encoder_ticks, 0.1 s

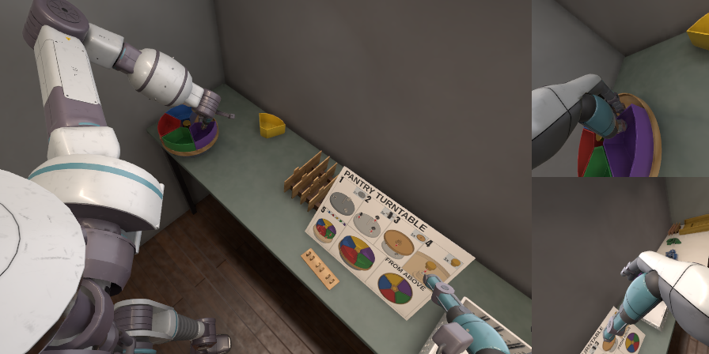R joints 73 38 -35 133 43 -93 113, 610 -46 586, 41 74 -54, 88 -48 1, 119, tips 21 -14 152, 30 130 154, 6 130 154. L joints 64 117 -101 114 43 -68 104, 115 831 110, -33 4 -94, -3 -100 -3, 2, tips 21 -45 153, 33 -67 155, 7 -67 155. Torso joints 560. Base. Camera 303 -108 1024, 4 57 -82, 100 -9 -1
2876,2477,1654,3562,2537,990,3333,119,21,-14,152,30,130,154,6,130,154,2772,3381,903,3350,2542,1271,3237,2,21,-45,153,33,-67,155,7,-67,155,560,0,0,2048

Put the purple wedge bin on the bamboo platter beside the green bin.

2876,2477,1654,3563,2537,990,3333,119,21,-14,152,30,130,154,6,130,155,2772,3381,903,3350,2542,1271,3237,13,21,-38,153,34,-76,155,8,-76,155,560,0,0,2048
